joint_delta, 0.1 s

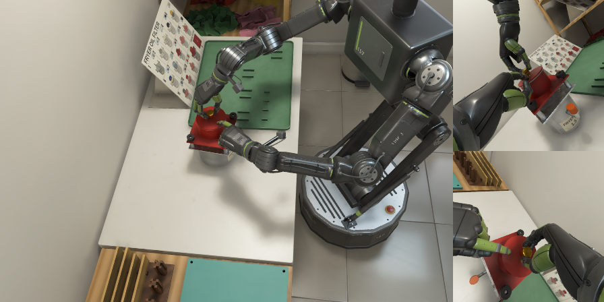R joints 58 20 -40 87 26 -93 39, 614 -141 995, -1 0 -100, 100 -6 -1, 20, tips 14 29 124, 24 64 125, 6 65 125, -10 43 56, -22 42 51. L joints 46 13 -39 70 88 -47 -55, 594 -48 937, 22 -53 -82, -31 76 -57, 0, tips 33 -78 95, 29 -111 121, 5 -40 64, -10 -38 58, -22 -37 55. Torso joints 446. Base. Camera 823 773 2087, -15 -55 -82, -92 38 -9

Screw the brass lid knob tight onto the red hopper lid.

R520441472456382394697499t500499500i500501500m500501500r500499500l500500500 L497498500495501501493500t500500500i500502501m500500500r500500500l500500500 T502 B500500500
